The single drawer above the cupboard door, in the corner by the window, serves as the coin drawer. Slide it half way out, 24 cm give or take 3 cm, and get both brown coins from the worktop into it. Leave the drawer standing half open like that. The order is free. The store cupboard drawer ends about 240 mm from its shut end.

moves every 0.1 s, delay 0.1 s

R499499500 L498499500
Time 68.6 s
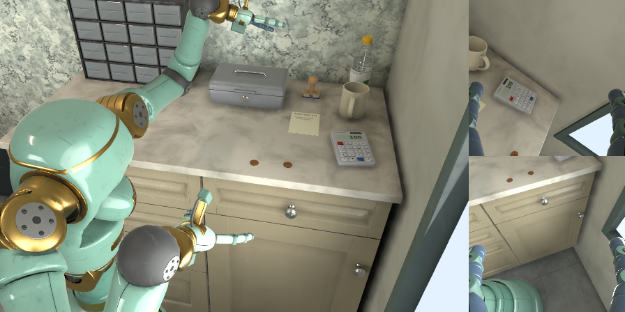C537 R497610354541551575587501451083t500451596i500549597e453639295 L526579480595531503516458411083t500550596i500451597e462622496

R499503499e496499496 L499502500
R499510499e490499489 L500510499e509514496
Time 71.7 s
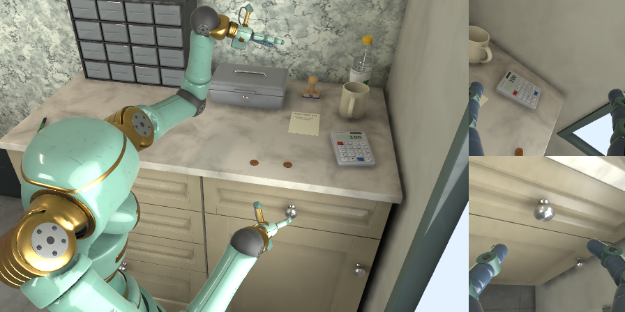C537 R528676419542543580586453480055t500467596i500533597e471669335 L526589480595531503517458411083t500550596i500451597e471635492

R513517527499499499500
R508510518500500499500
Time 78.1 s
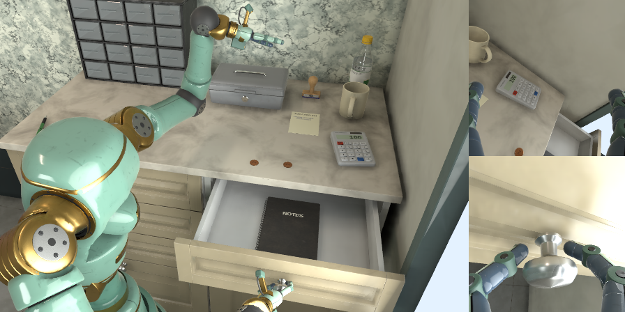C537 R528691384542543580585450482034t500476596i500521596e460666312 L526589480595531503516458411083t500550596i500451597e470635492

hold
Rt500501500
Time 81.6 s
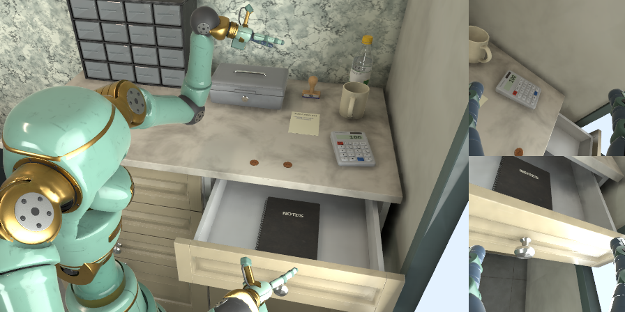C537 R520658369542543580585450482083t500450596i500549597e448643301 L526589480595531503516457411083t500550596i500451597e470637483

R498478499e499482504 Le492499489
R499478499e499482504 Le492499488
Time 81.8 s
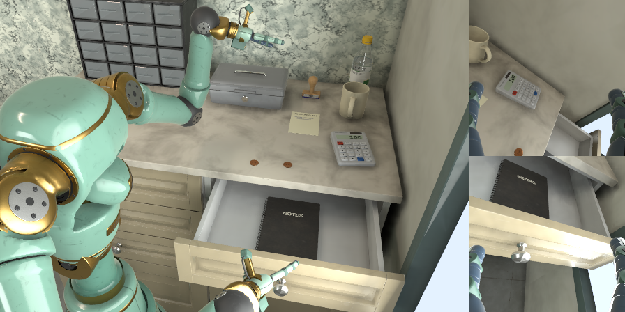C537 R520655369542543580585450482083t500450596i500549597e448641302 L526589480595531503516458411083t500550596i500451597e469636482

R499479500e499483504 Le491498488
R499480500e499483504 Le490497488
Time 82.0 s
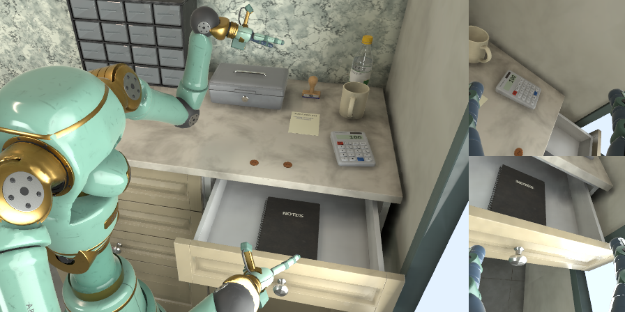C537 R520650369542543580585450482083t500450596i500549597e447637302 L526589480595531503516458411083t500550596i500451597e467636480

R499481500e499484504 Le490497489
R499483500e499486504 Le491496490
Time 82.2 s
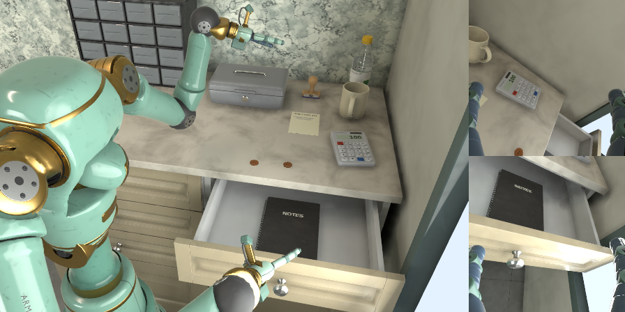C537 R520646369542543580585450482083t500450596i500549597e447633303 L526589480595531503516458411083t500550596i500451597e465635477

R499485500e499488503 Le492496491
R499486499e499490503 Le494496492
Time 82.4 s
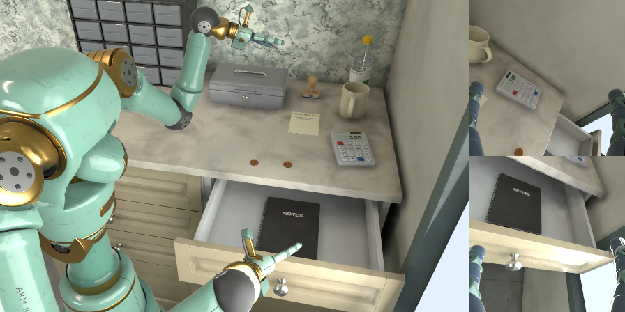C537 R520643369542543580585450482083t500450596i500549597e446630304 L526589480595531503517458411083t500550596i500451597e463635475

R499488499e500492503 Le495497494
R499491500e500494502
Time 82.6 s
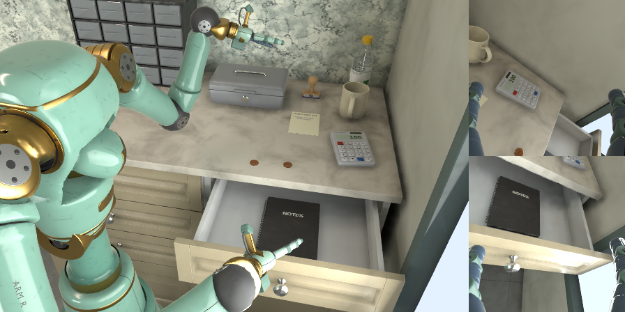C537 R520640369542543580585450482083t500450596i500549597e446628305 L526589480595531503516458411083t500550596i500451597e461634473

R499494500e500497502 L498498500
Re500500503
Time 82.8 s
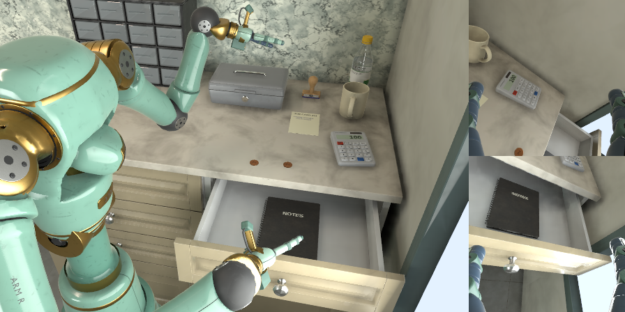C537 R520638369542543580585450482083t500450596i500549597e446626305 L526589480595531503516458411083t500550596i500451597e460633472

hold
hold
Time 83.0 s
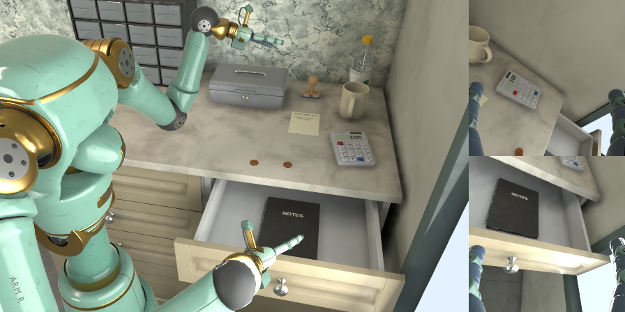C537 R520638369542543580585450482083t500450596i500549597e446626306 L526589480595531503516458411083t500550596i500451597e460633472

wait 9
L499500499t500499500i500501500
L500507497501499502500t500491499i500511497
